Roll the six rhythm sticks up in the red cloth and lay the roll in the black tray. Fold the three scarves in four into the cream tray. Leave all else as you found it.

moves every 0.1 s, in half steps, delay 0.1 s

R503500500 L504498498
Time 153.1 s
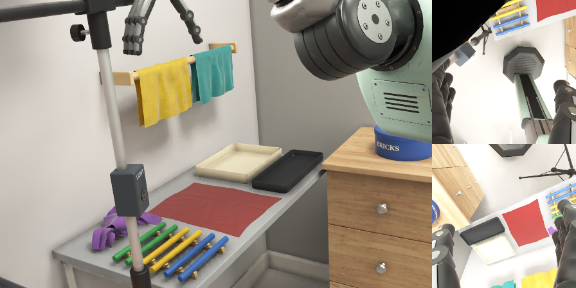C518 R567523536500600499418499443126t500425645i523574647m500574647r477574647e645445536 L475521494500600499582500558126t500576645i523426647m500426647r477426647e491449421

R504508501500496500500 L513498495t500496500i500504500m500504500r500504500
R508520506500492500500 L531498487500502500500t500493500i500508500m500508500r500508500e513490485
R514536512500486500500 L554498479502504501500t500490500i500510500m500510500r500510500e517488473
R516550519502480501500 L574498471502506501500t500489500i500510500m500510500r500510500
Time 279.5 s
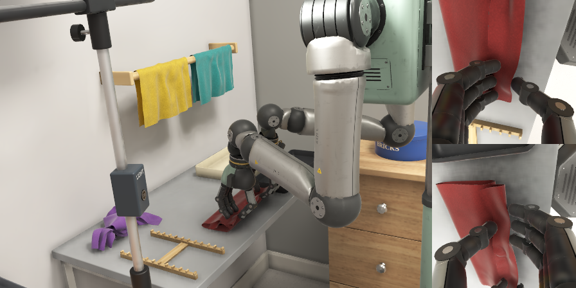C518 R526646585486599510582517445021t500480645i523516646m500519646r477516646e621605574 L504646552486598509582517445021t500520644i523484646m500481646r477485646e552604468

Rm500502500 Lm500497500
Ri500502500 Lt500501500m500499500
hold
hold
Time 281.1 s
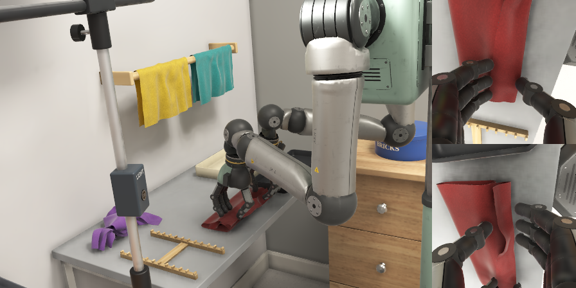C518 R526647585485598510582518445028t500476645i523522646m500522646r477522646e622605574 L501646554486598509582517445028t500524645i523478647m500478646r477478646e551605470

R508500496 L515500489
R508502496 L517500490
R509504494 L517502490
R509504494 L514504490
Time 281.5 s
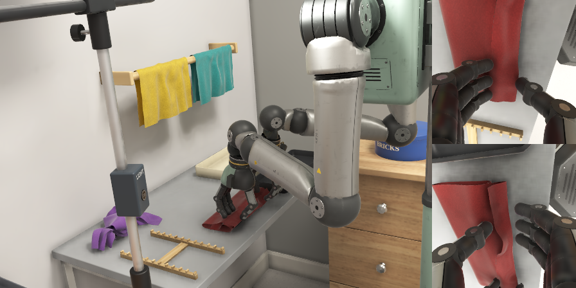C518 R527647585485598510582518445028t500476645i523522646m500522646r477522646e623605575 L504647552485598510582517445028t500524645i523478647m500478646r477478646e552604467

R510504492 L514506490
R510506492 L513508492
R510510492500500497500 L513510492i500502499
R512512494 L512514489498500499500
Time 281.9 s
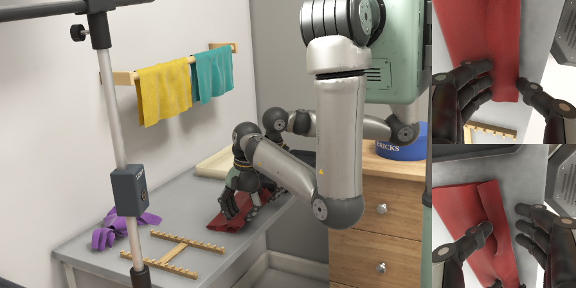C518 R529649583485598510582518445028t500476645i523522646m500522646r477522646e625605575 L507648551485598510582518446029t500524645i523476647m500478646r477478646e553604464

R510510492 L512516489
R510510492498500499500 L514518490497500498500i500501500
R510508492 L515520489495500497500t500496499i500503500m500502500r500502500
R513508492498500499500 L516520487493502495500t500493498i500505499m500504499r500503499
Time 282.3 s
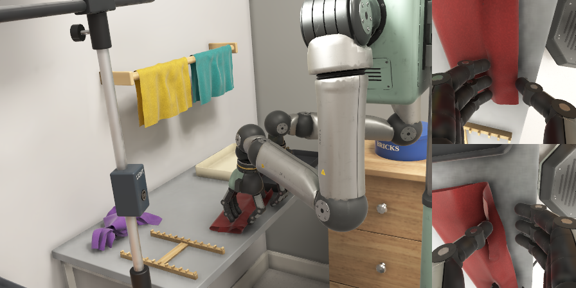C518 R531652582487599509582516445028t500476645i523522646m500522646r477522646e627604575 L509650549486598510582518446029t500524645i523473646m500477646r477478646e554604462

R513506492498500496500 L516516487495502494500t500490497i500508499m500506499r500505499
R514504490498500496500 L518516485
R514502490 L518514485495500497500t500495499m500504500r500502500
R516502492500500497500 L518514485t500499500i500506500
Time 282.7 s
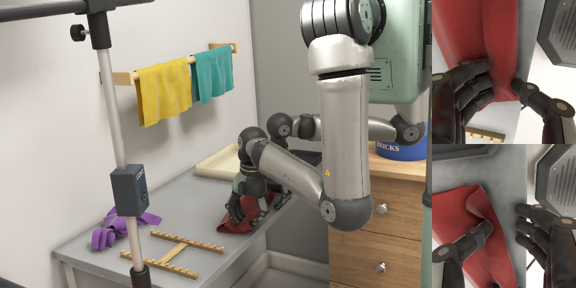C518 R534653580488599508582514445028t500476645i523522646m500522646r477522646e628604574 L511651548488599510582516446021t500517643i523474646m500478645r477482645e556604461

R514502490 L519516484t500502501i500505500m500502500r500499500
R515502489 L519518484493502495500t500503502i500504501m500502501r500498501
R515500489 L518520481t500504502
R512500489 L517520483m500499502
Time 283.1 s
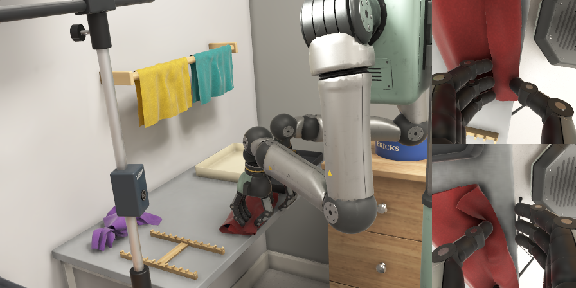C518 R537653578490599507583513445028t500476645i523522646m500522646r477521646e632604574 L515650546488599509582515445018t500517644i523478645m500481644r477482646e557603458

R510500492 L513520485
R508500496 L511514488
R505500496 Lt500501500
hold
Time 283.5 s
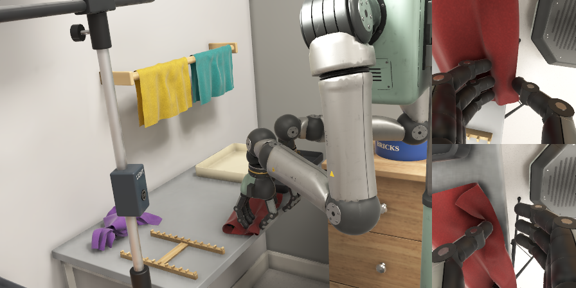C518 R539654576490599507583513445028t500476645i523522646m500522646r477521646e633604574 L517651544489599509583514445021t500519644i523476646m500481645r477481646e558603456

Lt500501500
R500498500
hold
hold
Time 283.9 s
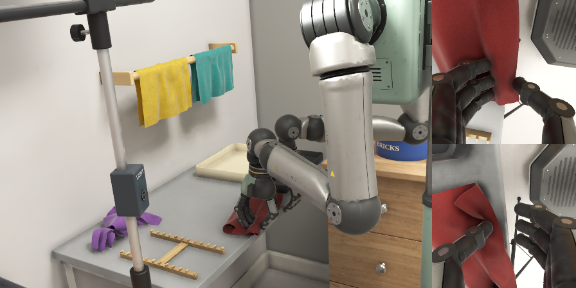C518 R539654576490599507583513445028t500476645i523522646m500522646r477521646e634604574 L517651544489599509583514445022t500520645i523476646m500481645r477481646e558603456

hold
Li500503501
hold
hold
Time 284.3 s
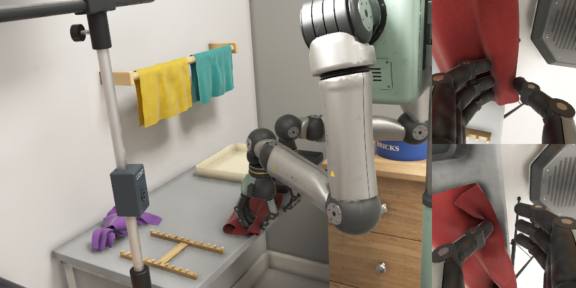C518 R539654576490599507583513445028t500476645i523522646m500522646r477521646e634604574 L517651544489599509583514445022t500520645i523476646m500481645r477481646e558603456

hold
Lt500501500
hold
hold
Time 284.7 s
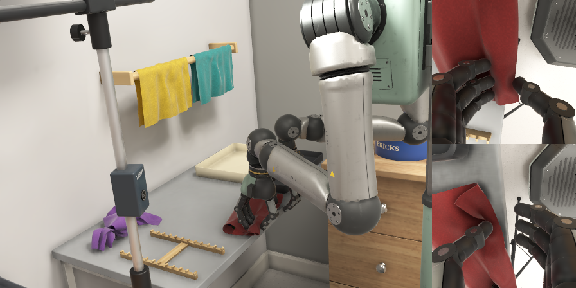C518 R539654576490599507583513445028t500476645i523522646m500522646r477521646e634604574 L517651544489599509583514445022t500520645i523475646m500481645r477481646e558603456

hold
hold
L503510495
hold
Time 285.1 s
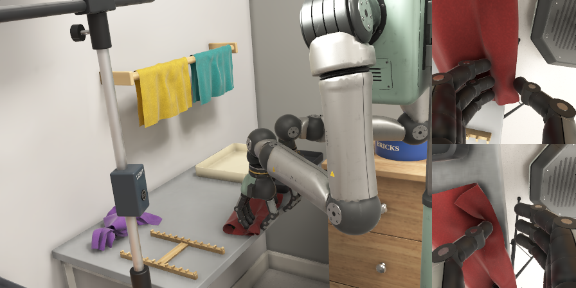C518 R539654576490599507583513445028t500476645i523522646m500522646r477521646e634604574 L517651544489599509583514445023t500521645i523475646m500481645r477481646e558603456

L503508495
hold
L503506495
hold
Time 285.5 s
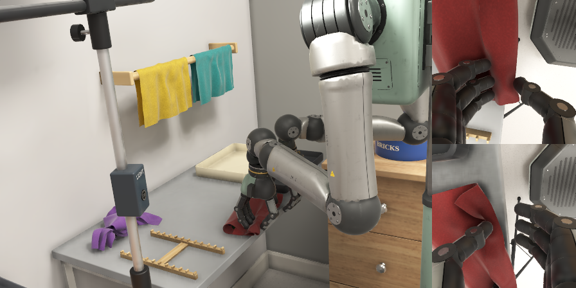C518 R539654576490599507583513445028t500476645i523522646m500522646r477521646e634604574 L517651544489599508583514445023t500521645i523475646m500480646r477481646e558603457

hold
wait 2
L501506498
R501498498 L497504500
L493504503
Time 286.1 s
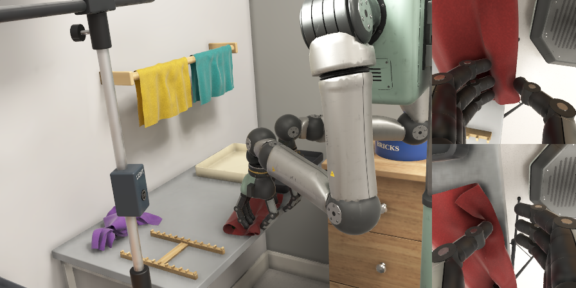C518 R539654576490599507583513445028t500476645i523522646m500522646r477521646e634604574 L517651544489599508583513445022t500521645i523476647m500481646r477481646e558603457

R500498500 L491504506
L488504506
R500498500 L487504508
L487502508
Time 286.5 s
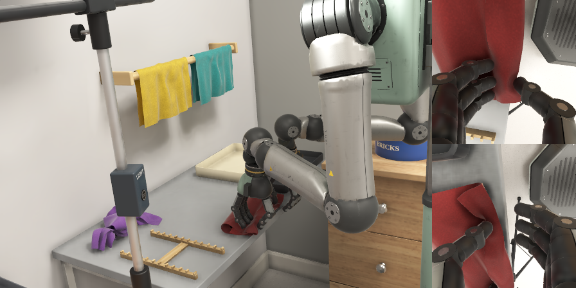C518 R539653576490599507583513445028t500476645i523522646m500522646r477521646e633604574 L514651545490599507582513445021t500521645i523480646m500483645r477481646e557604460

R500500500 L485502507
R499500502 L485504507
L488502506
L488502506
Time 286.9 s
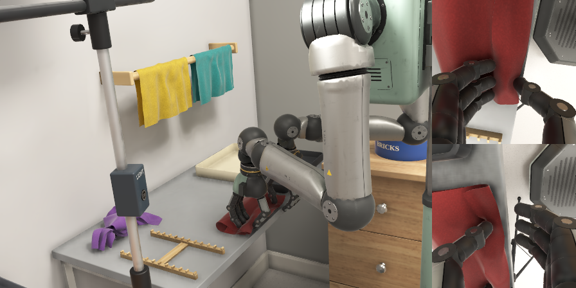C518 R539653577490599507583513445028t500476645i523522646m500522646r477521646e633604574 L512651547490599507582513445021t500521645i523481646m500482645r477481646e557604462

L487502508
R500498500 L487502508
L485504507
L485502507
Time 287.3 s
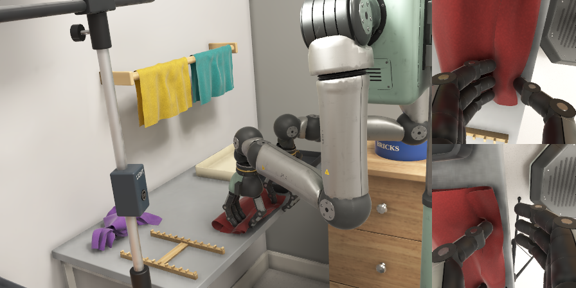C518 R539653577490599507583513445028t500476645i523522646m500522646r477521646e633604574 L509651548490599507582513445022t500521645i523481646m500481646r477481646e556604465

R500500500 L487502508
L487502508
L485502507
R500498500 L487504505
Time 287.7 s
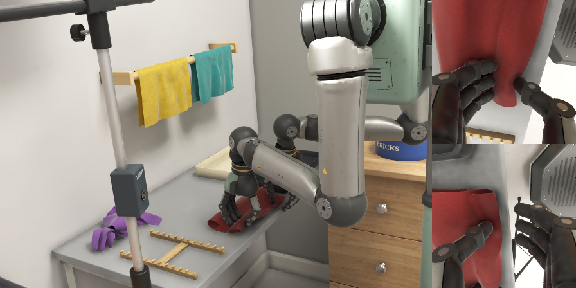C518 R539653577490599507583513445028t500476645i523522646m500522646r477521646e633604574 L506651550490599507582513445022t500521645i523482646m500481646r477481646e555605467

L488502506
R499500502 L487502508
L485504507
L489504505
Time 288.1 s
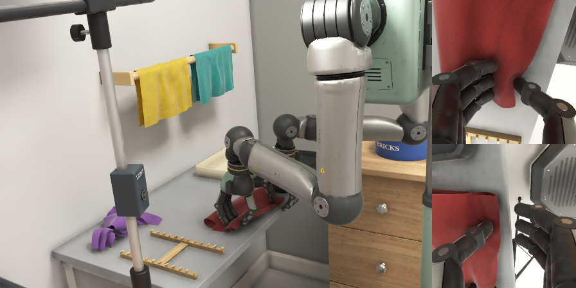C518 R538653577490599507583513445028t500476645i523522646m500522646r477521646e632604573 L503651552490599507582513445023t500521645i523483645m500481646r477481646e553605470

L492502504
R501498498
hold
hold
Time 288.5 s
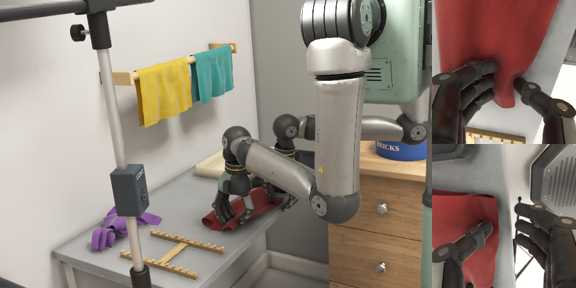C518 R538653577490599507583513445028t500476645i523522646m500522646r477521646e632604573 L502651553490599507582513445023t500521645i523483645m500481646r477481646e553605471

hold
R500492500t500498500i500502500m500502500r500502500 L498496499
R500484500t500495500i500505500m500505500r500506500 L498488499t500501500i500494501m500498500r500498500
R501476498t500492500i500509500m500508500r500509500 L500476500t500505500i500492501m500495500r500495500
R501470498t500490500i500511500m500510500r500511500 L501468498t500508500i500492500m500492500r500492500
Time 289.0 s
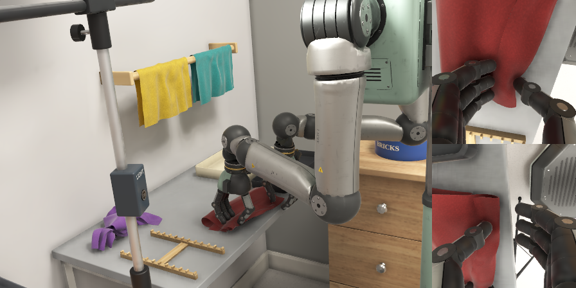C518 R538652577490599507583513445031t500475645i523524646m500524646r477523646e632604573 L502650552490599507582512445023t500521645i523480646m500480646r477480646e553605472

R502466501t500488500i500512500m500512500r500511500 L500466497i500494500r500493500
R500466503t500488500i500511500m500512500r500512500 L497468493t500505500
R494470508t500487500i500512500m500512500r500512500 L485470480502500501500e511500505
R491474513t500487500i500512500m500512500r500512500 L474472464e517500500
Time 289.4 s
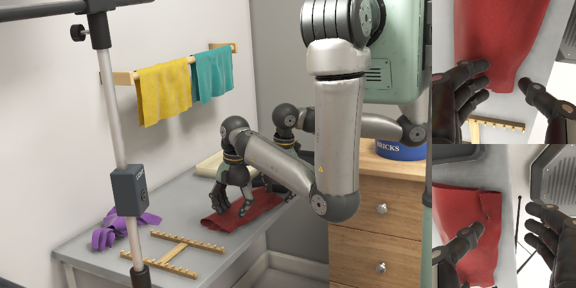C518 R538644578490599507583513445059t500461645i523538646m500538646r477538646e630604569 L501642551489599507582513445038t500529645i523473646m500473646r477473647e554605473

R487476518t500487500i500512500m500512500r500512500 L469474454500498503500e517500497
R485478521t500487500i500512500m500512500r500512500 L465478449e515500496
R484478523499500502500t500487500i500511500m500512500r500512500 L462478449500500503500e514500498
R487480522t500487500i500511500m500511500r500511500 L462478449502500504500e513500502
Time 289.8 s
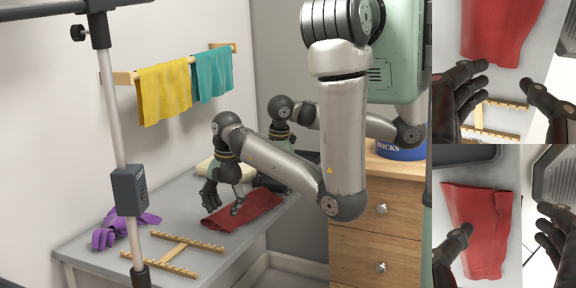C518 R534639582490599507583513445088t500447645i523553647m500553647r477553647e625605567 L493637541488599508583514446039t500529645i523472646m500472646r477472647e558605473

R487480522500500500500t500488500i500511500m500511500r500511500 L462480449
R485480521t500488500i500511500m500510500r500510500 L464480450500500503500
R488484516t500492500i500509500m500509500r500509500 L472484460500500503500
R492488511t500494500 L481488472
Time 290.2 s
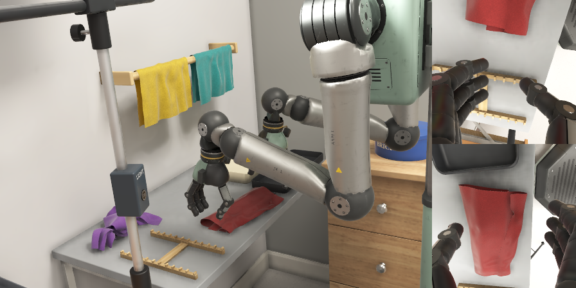C518 R531635587489599507583512445116t500433645i523567647m500566647r477566647e619605566 L485633531486599509582517446039t500529645i523472646m500472646r477472647e561605475

Rt500496500 L492492484
R502498501
hold
hold
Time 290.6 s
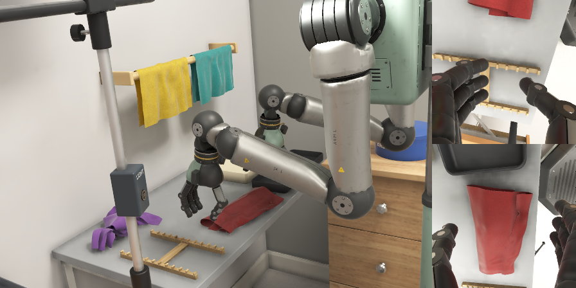C518 R530634588490599507583512445124t500428645i523570647m500570647r477570647e618605566 L483632528486599510582517446039t500529645i523472646m500472646r477472647e561605475

hold
hold
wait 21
Re502500514
R502498501e504500525
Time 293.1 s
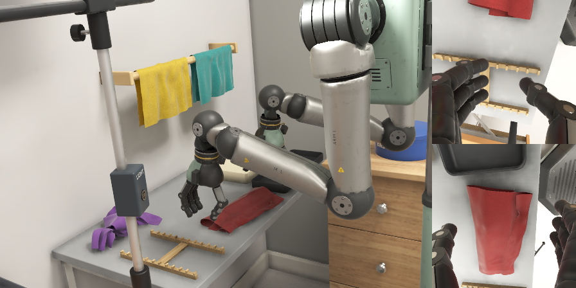C518 R530634588490599507583512445125t500427645i523570647m500570647r477570647e618605566 L483632528486599509582517446039t500529645i523472646m500472646r477472647e561605475

R498500499t500502500i500498500m500498500r500498500e503500524
R490502493498502499500t500505500i500495500m500495500r500495500e489500512
R479506488497504498500e475500507
R468512483496504495500t500504500
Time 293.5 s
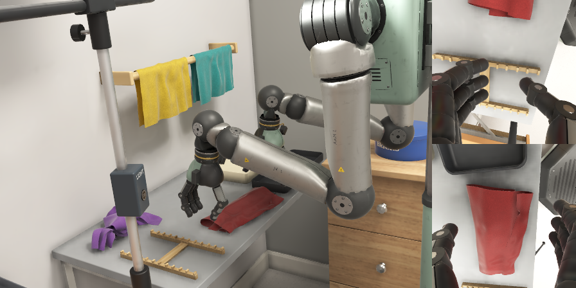C518 R529634588490599506582512444120t500430645i523568647m500568647r477568647e619605570 L483632528486599509582517446039t500529645i523472646m500472646r477472647e561605475

R462516478496504495500m500499500r500499500
R458516476495506494500t500498500m500501500r500501500 L500498500
R457516477495506494500t500499500m500501500r500501500
R458514476496506495500t500504501i500497501m500497501r500497501
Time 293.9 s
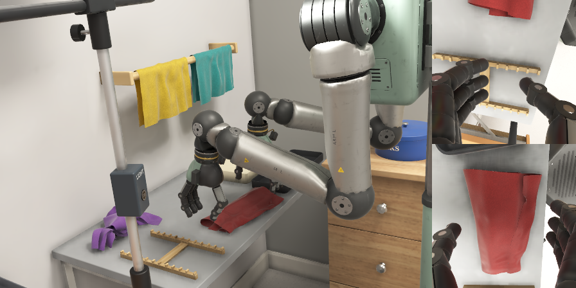C518 R521638584495600503580506441115t500433646i523565647m500565647r477565647e610604571 L483632528486599509582517446039t500529645i523472646m500472646r477472647e561605475

R460516477496506495500t500502500i500500499m500499500r500499500
R463518479496506495500t500504500i500498500m500498500r500498500
R469520481496504495500t500507501i500497500m500497500r500497500
R480520486498502499500t500499499i500501500m500501499r500501499
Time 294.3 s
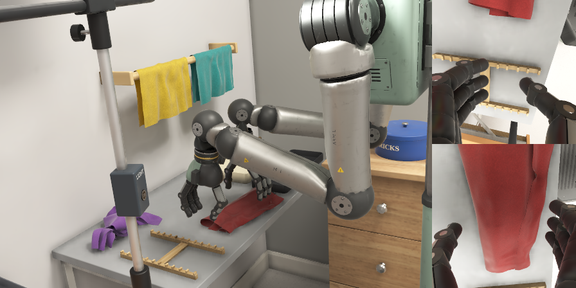C518 R511643578500600500577500437111t500435646i523564647m500564647r477564647e598602570 L483632528486599509582517446039t500529645i523472646m500472646r477472647e561605475

R491522491
R499522494
R499522494m500501500r500501500
R499522494
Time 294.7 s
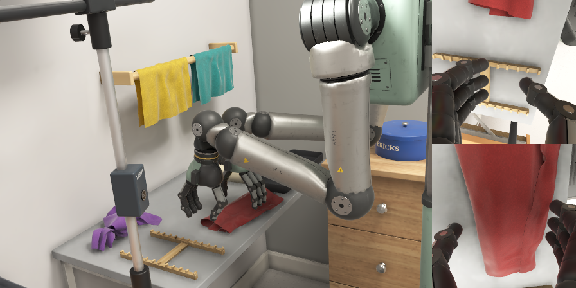C518 R509647577500600500577500436112t500435645i523564647m500565646r477565646e597601570 L483632528486599509582517446039t500529645i523472646m500472646r477472647e561605475

R498520496
R500516497
R500510497
R501504498
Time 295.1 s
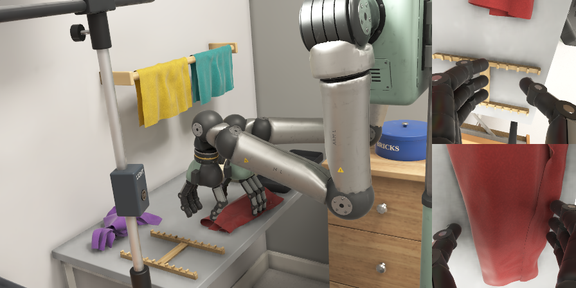C518 R508652576500600500577500436114t500434645i523564647m500565646r477565646e597601571 L483632528486599509582517446039t500529645i523472646m500472646r477472647e561605475

hold
hold
Rt500503500i500498500m500497500r500497500
Rt500507500i500495500m500494500r500494500
Rt500509500i500491500m500491500r500491500
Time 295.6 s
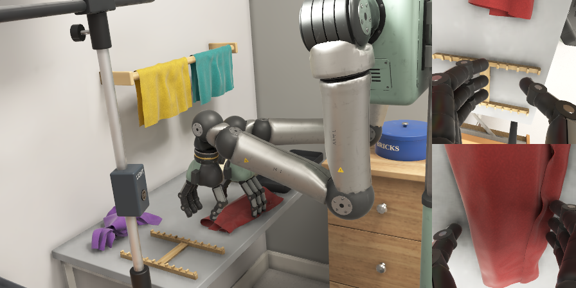C518 R508653575500600500577500436108t500436645i523562647m500562647r477562647e597601571 L483632528486599509582517446039t500529645i523472646m500472646r477472647e561605475

Rt500510500i500490500m500489500r500490500
Rt500508500i500489500m500489500r500489500
Rt500506500i500489500m500489500r500488500
Rt500506500i500488500m500489500r500488500
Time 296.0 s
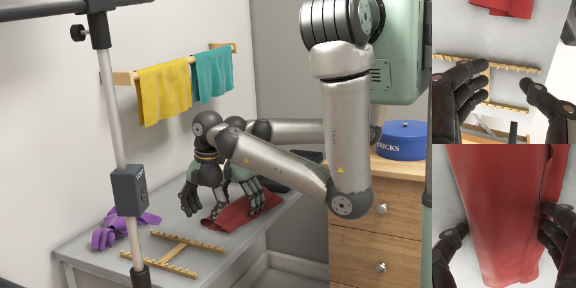C518 R508653575500600500577500436088t500445645i523551647m500551646r477551646e597601571 L483632528486599509582517446039t500529645i523472646m500472646r477472647e561605475

Rt500506500i500488500m500488500r500488500
Rt500508500i500489500m500490500r500495500
Rt500510500i500495500m500495500r500495500
Rt500498500i500495500m500495500r500495500
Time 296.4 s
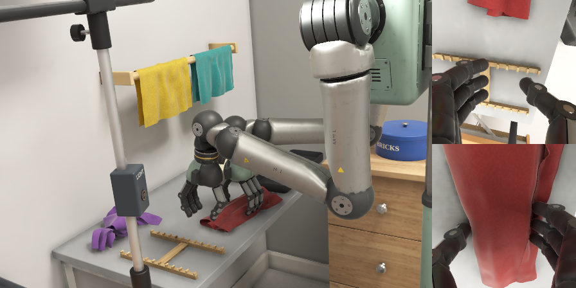C518 R508652575500600500577500436077t500447645i523542647m500542647r477541647e597601571 L483632528486599509582517446039t500529645i523472646m500472646r477472647e561605475

Ri500500499
hold
Rt500507500i500499500m500499500r500499500
Rt500512500i500497500m500498500r500498500
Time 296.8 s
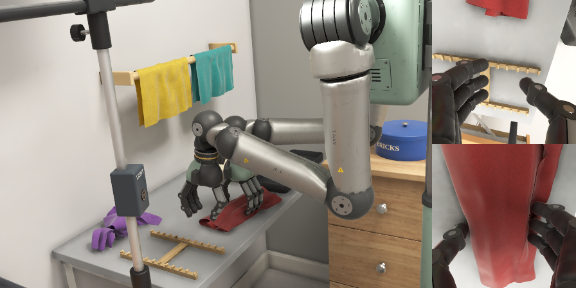C518 R508653575500600500577500436077t500445645i523542646m500540647r477539647e597601571 L483632528486599509582517446039t500529645i523472646m500472646r477472647e561605475

Rt500515500i500495500m500496500r500496500
Rt500515500
hold
hold
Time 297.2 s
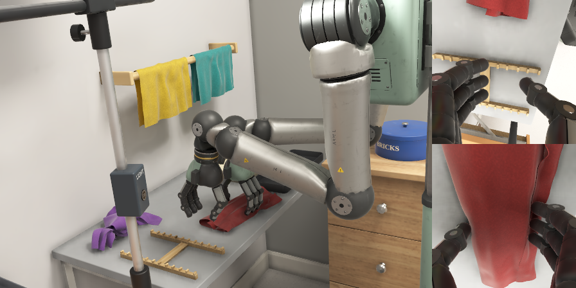C518 R508652576500600500577500436076t500447645i523542646m500541647r477540647e597601571 L483632528486599509582517446039t500529645i523472646m500472646r477472647e561605475

hold
hold
hold
hold
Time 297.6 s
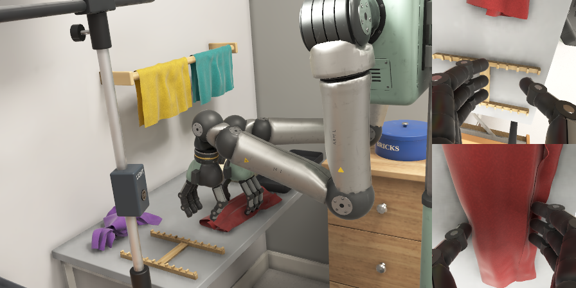C518 R508652575500600500577500436075t500449645i523542646m500541647r477540647e597601571 L483632528486599509582517446039t500529645i523472646m500472646r477472647e561605475

hold
hold
hold
R503498500
hold
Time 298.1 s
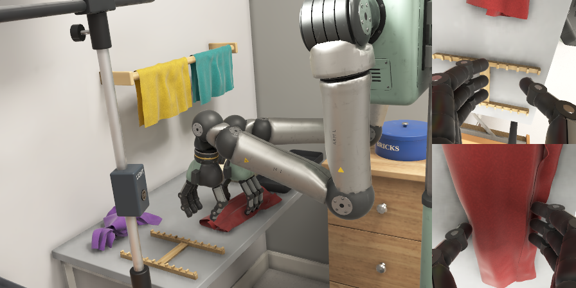C518 R508652575500600500577500436075t500449645i523542646m500541647r477540647e597601571 L483632528486599509582517446039t500529645i523472646m500472646r477472647e561605475

Ri500495500m500494499r500494499
Rt500510500i500495500m500494499r500494499
Rt500508500i500494500m500494500r500494500
Rt500508499i500493500m500494500r500494500
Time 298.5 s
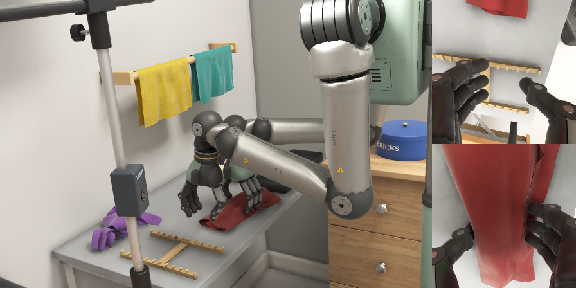C518 R508652575500600500577500436059t500459645i523537646m500536646r477535646e597601571 L483632528486599509582517446039t500529645i523472646m500472646r477472647e561605475

Rt500508499m500494500r500494500
Rt500509499i500494499m500494499r500494499
Rt500506500i500495500
Rt500505500m500496500r500496500
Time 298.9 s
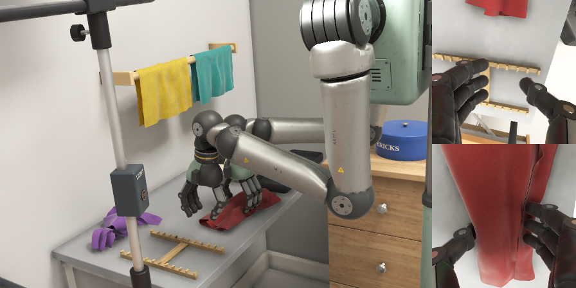C518 R508652575500600500577500436055t500461645i523534647m500533646r477532646e597601570 L483632528486599509582517446039t500529645i523472646m500472646r477472647e561605475

Ri500496500
Rt500500501i500501500m500502500r500502500
Rt500492501i500511501m500512501r500512501
Rt500487500i500517500m500518500r500519500
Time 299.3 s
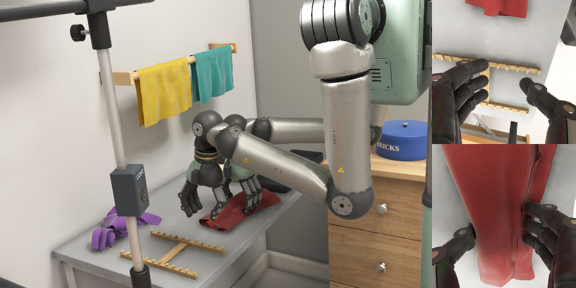C518 R508651575500600500577500436056t500460645i523535647m500534647r477533647e597601570 L483632528486599509582517446039t500529645i523472646m500472646r477472647e561605475

Rt500486500i500516500m500516500r500517500
Rt500491499
Ri500504499
hold
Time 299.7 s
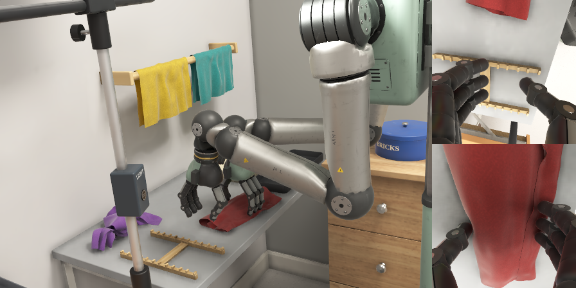C518 R508652575500600500577500436085t500448645i523551647m500550647r477550647e597601570 L483632528486599509582517446039t500529645i523472646m500472646r477472647e561605475

hold
R502502501
R503506500
R501506498
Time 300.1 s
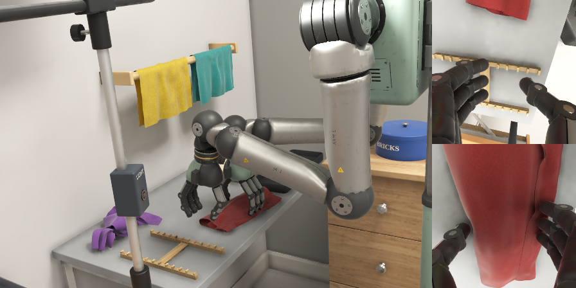C518 R508652575500600500577500436087t500446645i523552646m500551647r477551647e597601571 L483632528486599509582517446039t500529645i523472646m500472646r477472647e561605475

R501504498
hold
hold
hold
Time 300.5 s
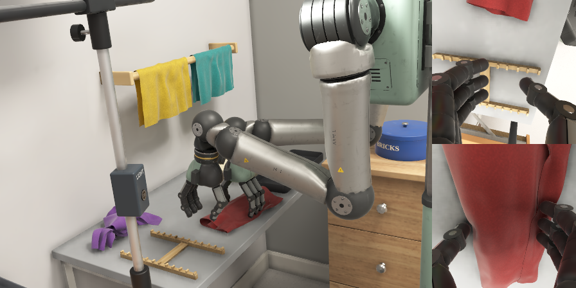C518 R508653575500600500577500436088t500446645i523552646m500551647r477551647e597601571 L483632528486599509582517446039t500529645i523472646m500472646r477472647e561605475

Rt500505500i500498500m500499500r500499500
Rt500508500i500495500m500496500r500496500
Rt500511500i500491500m500492500r500492500
Rt500510500i500489500m500490500r500490500
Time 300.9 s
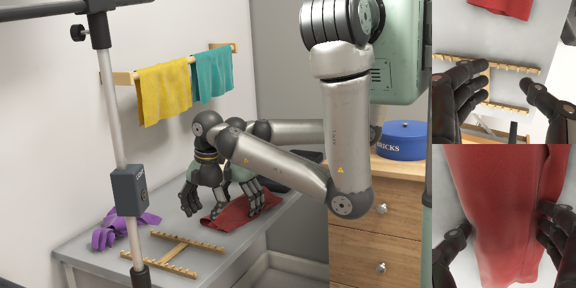C518 R508653575500600500577500436080t500451645i523549646m500549647r477549647e597601571 L483632528486599509582517446039t500529645i523472646m500472646r477472647e561605475

Ri500489500m500489500r500489500
Rt500505500i500495500m500495500r500490500
Rt500505500i500495500m500495500r500495500
Rt500504500i500495500m500495500r500496500
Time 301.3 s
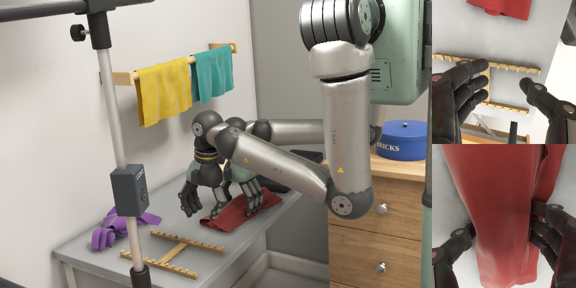C518 R508653575500600500577500436065t500457645i523540646m500540647r477539647e597601571 L483632528486599509582517446039t500529645i523472646m500472646r477472647e561605475

R502500501t500505500
Rt500503500i500499500m500499500r500499500
Rt500507500i500497500m500497500r500497500
Rt500510499i500495500m500495499r500495499
